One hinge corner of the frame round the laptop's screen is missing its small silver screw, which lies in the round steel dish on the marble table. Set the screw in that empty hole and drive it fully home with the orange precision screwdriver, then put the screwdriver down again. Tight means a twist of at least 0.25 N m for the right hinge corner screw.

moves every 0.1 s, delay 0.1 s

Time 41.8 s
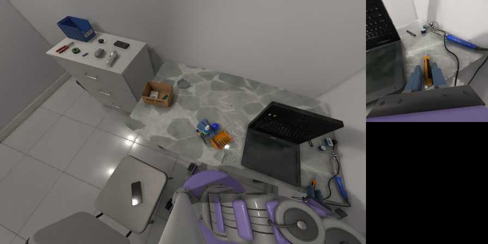C563 R682692242557537574579500439028e623616180

R499498500
hold
hold
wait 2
R498494499500498500500
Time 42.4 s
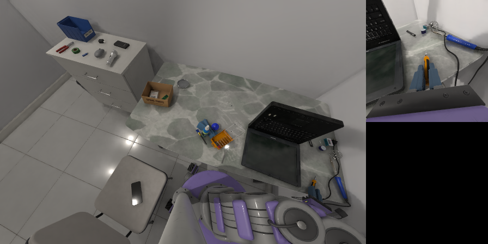C563 R682692242557537574579500439015e624616180

R496490498500495500500
R493491497500491499500
R491496497500486499500
R489499496500483500500
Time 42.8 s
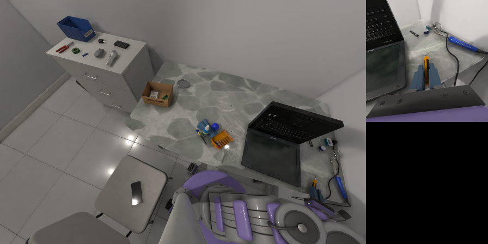C563 R681690241551537577583500445015e625613179

R488500497500484500500
R491499496500487500500
R492498498500489500500
R495501498500493500500
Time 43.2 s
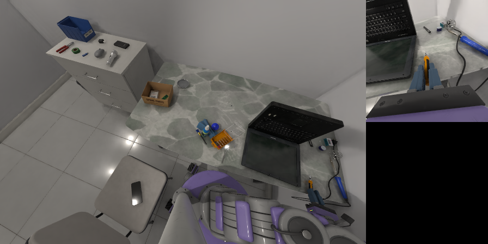C563 R677690240532537587594500465015e632612178

R497503499
R498502500501499500500
hold
hold
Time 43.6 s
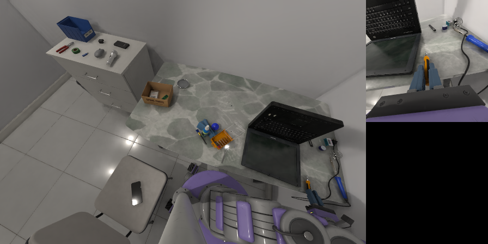C563 R675691239526537589596500472015e635614178

R499499499
R499501499
R499502500
R499502500
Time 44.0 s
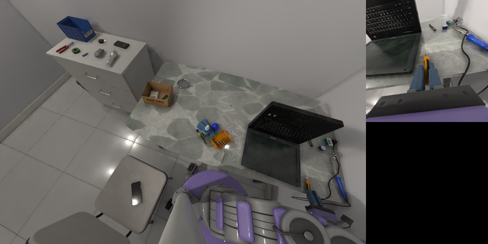C563 R675692239526537589596500472015e635614178

R499498500
hold
hold
hold
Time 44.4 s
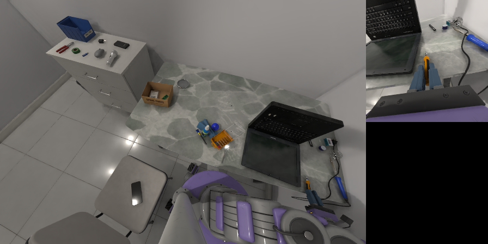C563 R675692239526537589596500472015e635615178

hold
hold
R499498500500500500512
hold
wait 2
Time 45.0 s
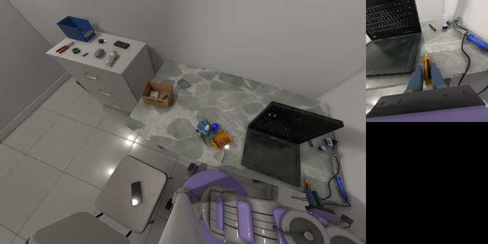C563 R675692239526537589596500472027e635614178

R499498500500500499500
R499498502503500498500
R500498504507500498500
R501498506511500497500
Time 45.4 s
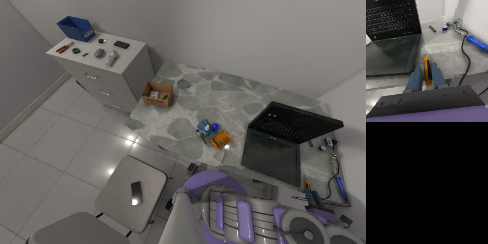C563 R675692240527534590596500472027e635615178

R501497508513499496500
R502499510514500496500
R503499513514500496500
R503499514512500496500
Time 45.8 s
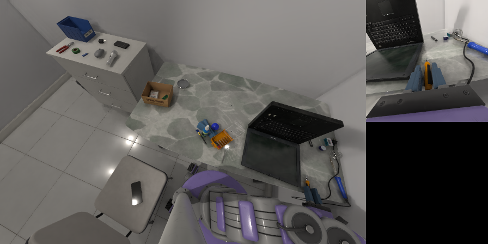C563 R677692244527515595596500472027e636626180

R503499512509500497500
R502498509507500498500
R500499506505500498500
R499498503
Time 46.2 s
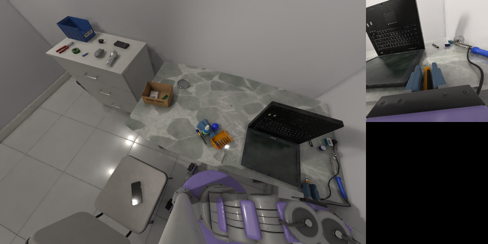C563 R678692248527502596596500473027e638636184

hold
hold
hold
R499498502
R500498503501501501500
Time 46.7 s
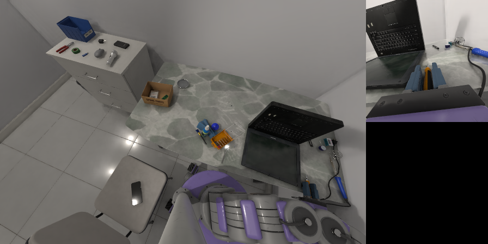C563 R678692249528501596596499472027e638637185

R500498503
R500498502500500500500
hold
R499498501500500500473
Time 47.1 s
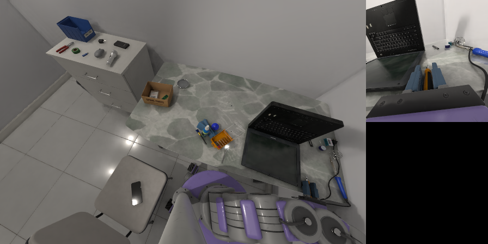C563 R679692250528500596596500472027e638637186

hold
hold
hold
hold
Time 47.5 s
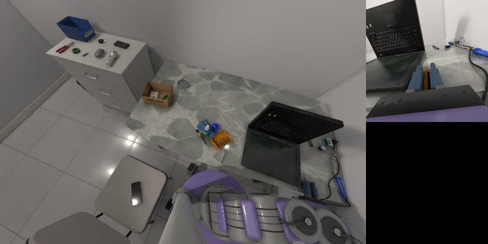C563 R679692250528500596596501472019e639637186

hold
R500484498
R501468499
R498452503500499500500
R494443510501497500500
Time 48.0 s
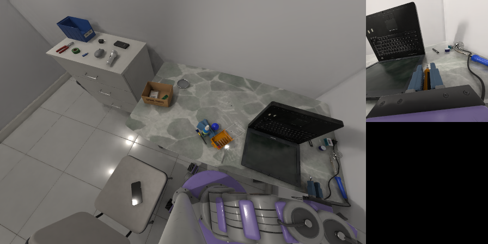C563 R679683250529501596596501471019e638631185

R486442520502494499500
R480445528503492497500
R474450534502490496500
R471455536500488496500
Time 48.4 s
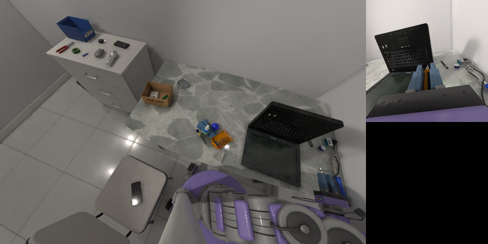C563 R673660260520498598598499479019e635611184

R467459539499486495500
R464462540498485493500
R459466540497484492500
R456469539496484492500
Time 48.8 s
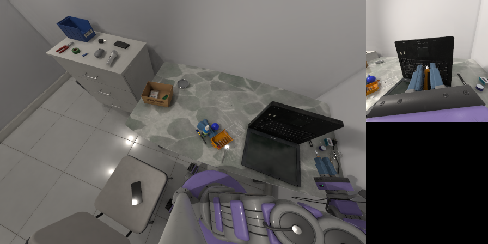C563 R659643277501500600600491499019e634595193

R454473538495483490500
R451477538494481489500
R448483536493480488500e495460553
R446486534492480486500e490458556
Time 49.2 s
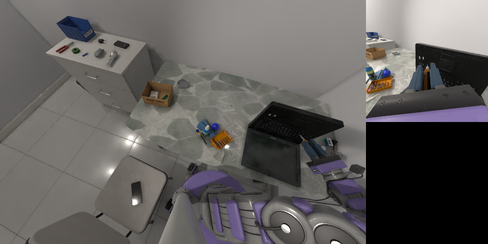C563 R639632294476510597594477526019e632579207

R444491532491478484500e484460557
R444495530490477482500
R448501526490477480500
R453503523491477479500
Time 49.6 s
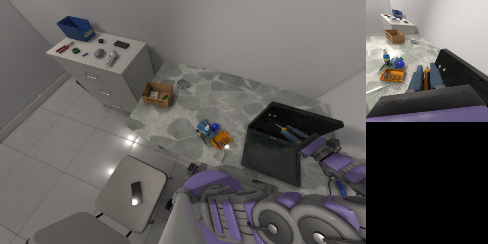C563 R616630307452532582573462557019e625561231

R459506521492478479500
R465507520493478478500
R470508520494478478500
R475510521495479477500
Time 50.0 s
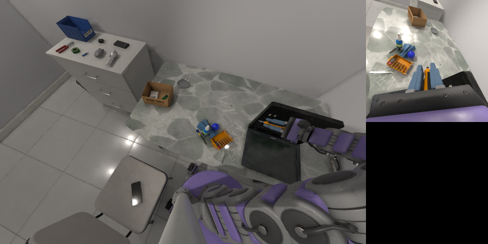C563 R600633316443557558534452581019e612549254

R480510524497479477500
R482508528498479477500e458491548
R484507533499479476500e455494547
R485506538501479476500e455498544
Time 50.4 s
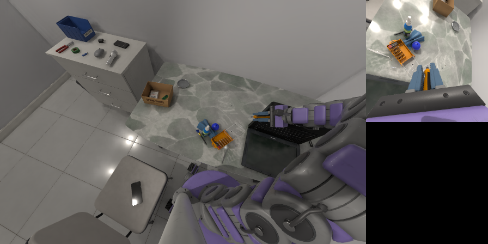C564 R591638327451578537490452587019e595544275

R484506544503479477500
R482506549504479478500
R479505552505479479500
R476505554506480480500
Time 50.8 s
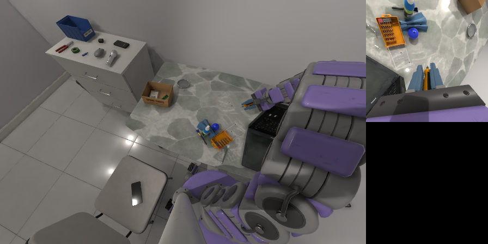C564 R584641347469591526448460575019e576544294

R472505554507481482500
R469506552507482485500
R467505551508483487500
R464506549508484488500
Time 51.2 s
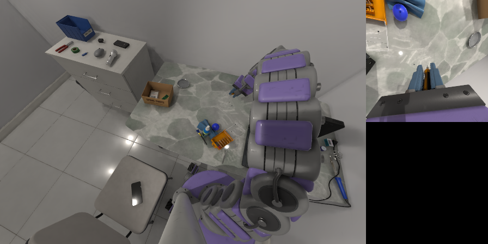C564 R572644370485595527420472553019e559550308

R460507546508484489500
R459509544507485490500
R457509542508486492500
R455511539508486493500e484531515
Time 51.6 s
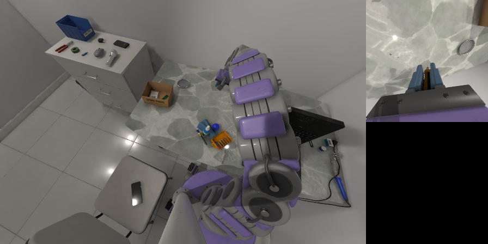C564 R555648390494594533406484530019e547559317

R453513536507487494500e488533517
R451513535507487495500
R450516533507487496500
R451518531507488496500
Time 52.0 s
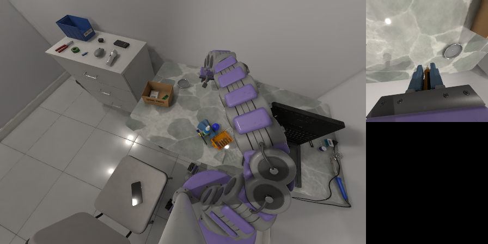C564 R533655407496591540401492509019e540572324

R451521528507489496500
R451523527506490497500
R456528525505491497500
R462529524505492498500
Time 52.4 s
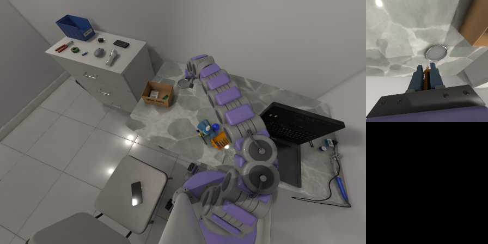C564 R511665419494589546400498492019e532586334

R478521514504496499500
R495507505
hold
R505498498500500500500
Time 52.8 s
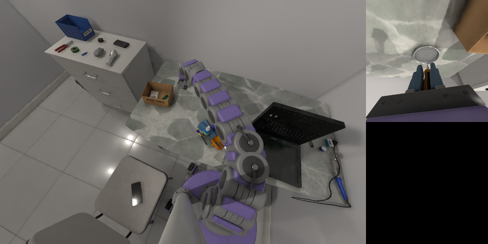C564 R503672424493587549401500486019e526598339

hold
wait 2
R500498499
R501498499
R501498498
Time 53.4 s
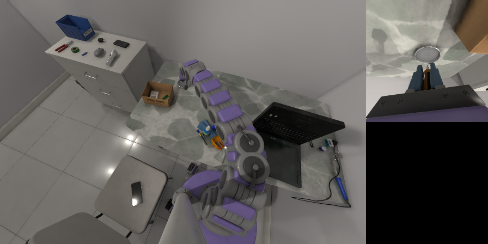C564 R503672424493587549401500486019e526598339

hold
hold
R501498499
hold
R498503502
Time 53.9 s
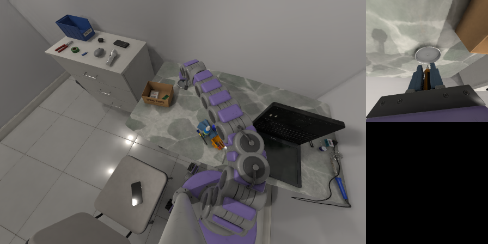C564 R504672424493587549401500486019e527598339

R493515509501499500500
R491523513
R496520511
R500511505
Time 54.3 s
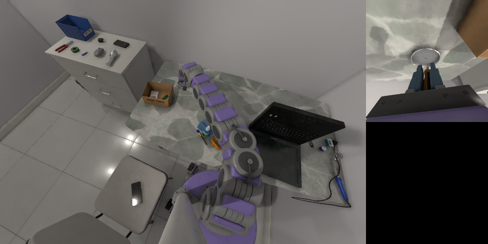C564 R501680428492587549401500485019e525606342

R502503501
hold
hold
hold
hold
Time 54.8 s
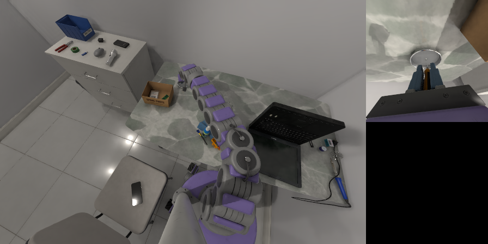C564 R501682429493586550401500485019e525610343

R501501494
R502504490
R503504489
R502500493
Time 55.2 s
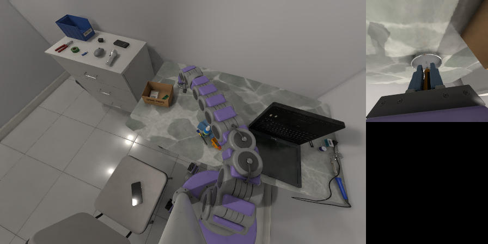C564 R502684427493586550401500485019e525608342

R500499495
hold
hold
hold
hold
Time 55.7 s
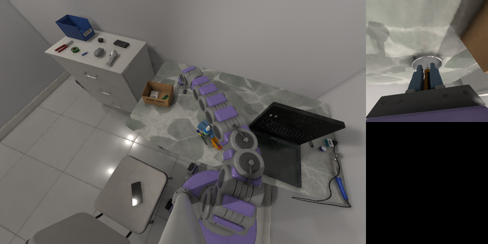C564 R502684426493586550401500485019e525607341

R500498499
R500499501
R500500502
R500500501
R500499501
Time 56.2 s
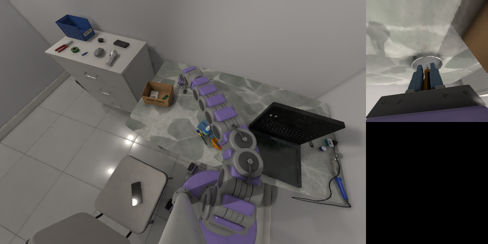C564 R502685427493587549401500485019e525608342

R500499501
R500499502
R500498502
R500499502
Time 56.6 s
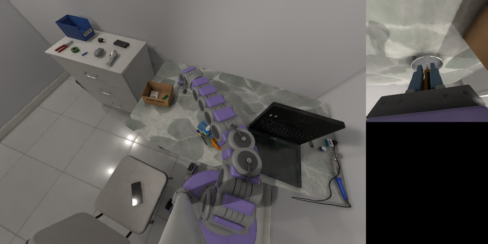C564 R502686428493587550401500485019e525610343

R500500502
R500500501
R500500501
R500499501
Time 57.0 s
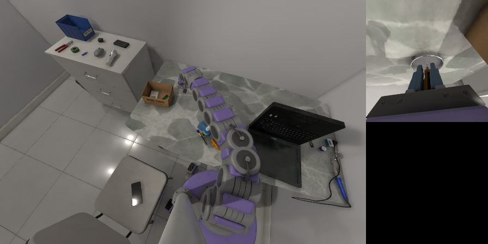C564 R502686429493586550401500485019e525612343

R500500501
R500499501
R501498498
R500497498
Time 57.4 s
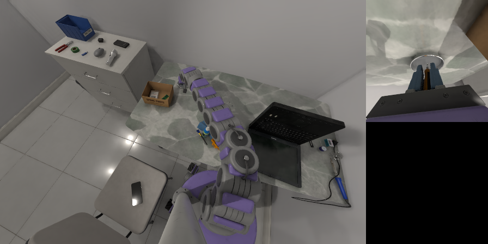C564 R502687430493586550401500485019e525614344

R500497498
hold
hold
hold
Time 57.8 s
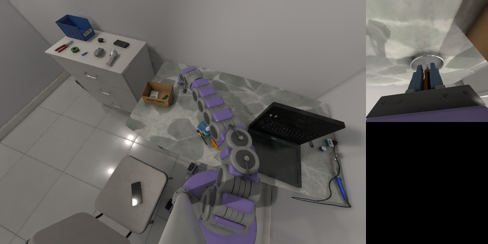C564 R502687430493586550401500485019e525613344

hold
hold
hold
hold
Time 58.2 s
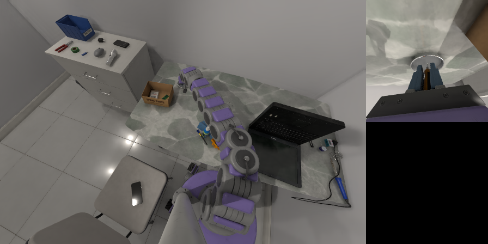C564 R502687430493586550401500485019e525613344

hold
hold
hold
hold
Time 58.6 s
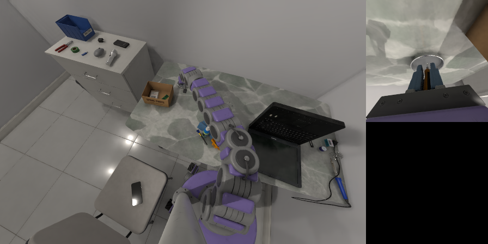C564 R502687430493586550401500485019e525613344

hold
hold
hold
hold
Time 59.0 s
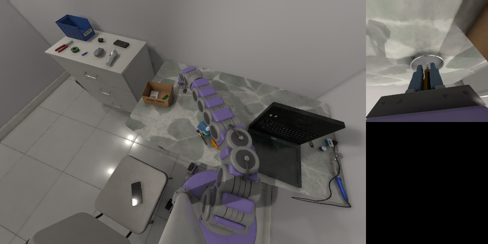C564 R502687430493586550401500485019e525613344

hold
hold
hold
hold
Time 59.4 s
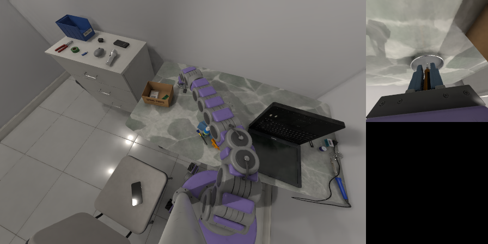C564 R502687430493586550401500485019e525613344

hold
hold
hold
R500486493
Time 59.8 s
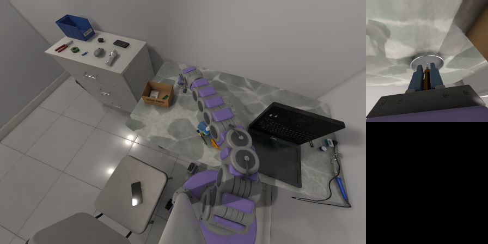C564 R502687430493586550401500485019e525613344

R501476488
R503475487
R502482491
R501491494
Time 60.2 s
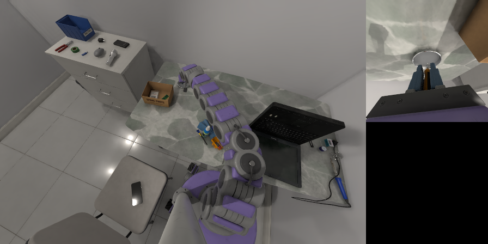C564 R502679426493586550401501485019e526604341

hold
hold
hold
hold
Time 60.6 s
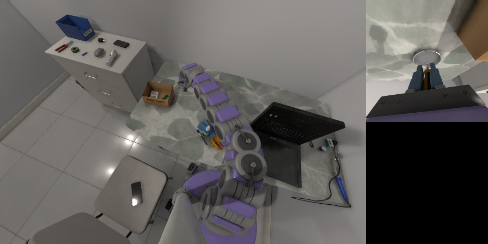C564 R502678425493586550401500485019e526602340

hold
hold
hold
hold
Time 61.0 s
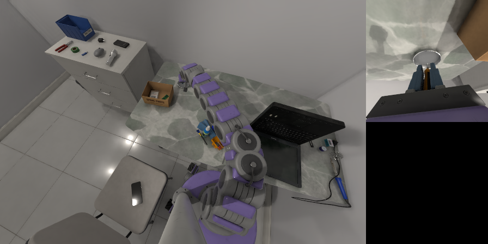C564 R502678425493586550401500485019e526602340

hold
hold
hold
hold
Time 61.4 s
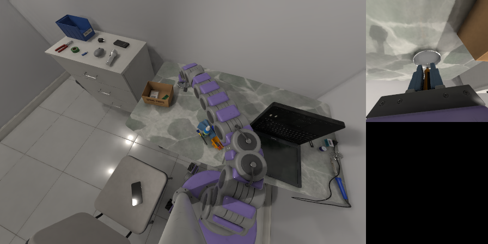C564 R502678425493586550401500485019e526602340

hold
R500498499
hold
hold
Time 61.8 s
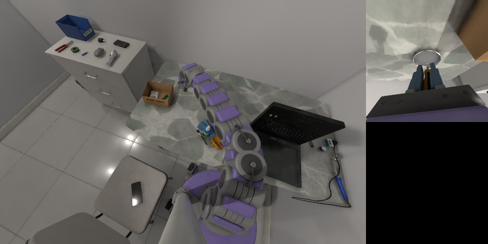C564 R502678425493586550401500485019e526602340

R500486491500499500500
R502474482500499499500
R518469473499500492500
R537474468496501486500
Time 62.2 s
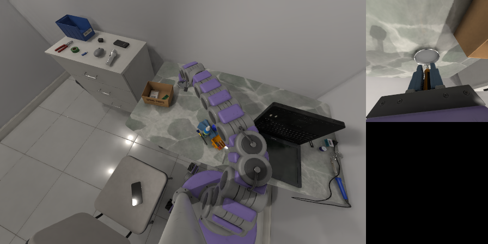C564 R504672421494586550401502484019e526596337

R549475469495502483500
R554475472495503483500
R556474474495505484500
R556473473495506486500
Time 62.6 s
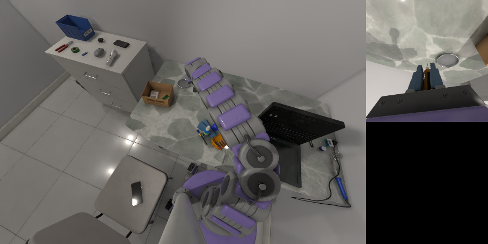C564 R525662409515588545404524486019e524580328

R554473470495506488500
R553473469495506490500
R552475466494507491500
R551475464494507492500
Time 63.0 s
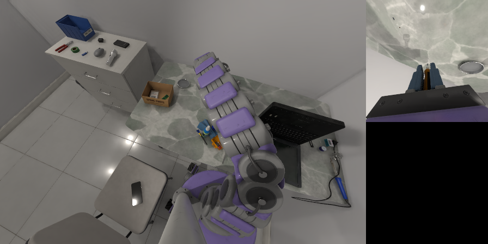C564 R548651397532587538408538492019e523568321

R549478461494507494500
R547479459493508495500
R546483455492508496500
R543485453493507498500
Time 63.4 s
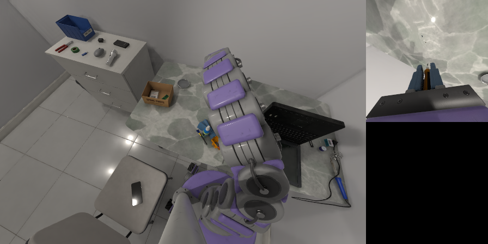C564 R568643381542587527411545498019e527559314

R542489449492507500500
R540492448491507501500
R537496446491507503500
R534500445491507504500
